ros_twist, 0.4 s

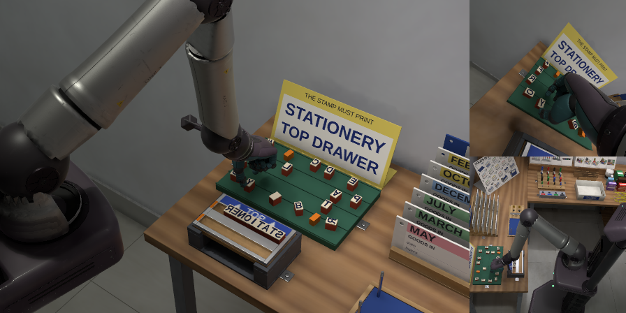R 531 70 41, 0 0 -100, 96 28 0, 18, tips 15 24 124, 15 70 126, 7 43 74, -10 40 66, -22 39 60. Base. Camera -167 -778 1087, 46 59 -67, 77 -63 -3

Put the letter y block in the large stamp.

twist: {linear: {x: -0.001, y: 0.000, z: -0.036}, angular: {x: 0.00, y: 0.00, z: 0.00}}
gripper: {position: 0.018}
thumb: {thumb_x: 0.000, thumb_y: 0.000, thumb_z: 0.000}
index: {index_x: 0.000, index_y: 0.000, index_z: 0.000}
middle: {middle_x: 0.000, middle_y: 0.000, middle_z: 0.000}
ring: {ring_x: 0.000, ring_y: 0.000, ring_z: 0.000}
little: {little_x: 0.000, little_y: 0.000, little_z: 0.000}
cmd_vel: {linear: {x: 0.000, y: 0.000}, angular: {z: 0.000}}
